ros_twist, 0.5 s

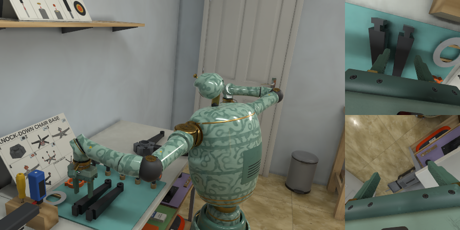R 328 -428 161, 0 -1 -100, 0 100 -1, 110. L 280 657 92, -1 0 -100, 92 38 -1, 56. Base. Camera -636 1159 791, 64 -70 -32, -72 -69 7

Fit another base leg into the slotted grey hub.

right_twist: {linear: {x: 0.000, y: 0.000, z: 0.000}, angular: {x: 0.00, y: 0.00, z: 0.00}}
right_gripper: {position: 0.110}
left_twist: {linear: {x: -0.001, y: 0.001, z: -0.014}, angular: {x: 0.00, y: 0.00, z: 0.01}}
left_gripper: {position: 0.056}
cmd_vel: {linear: {x: 0.000, y: 0.000}, angular: {z: 0.000}}
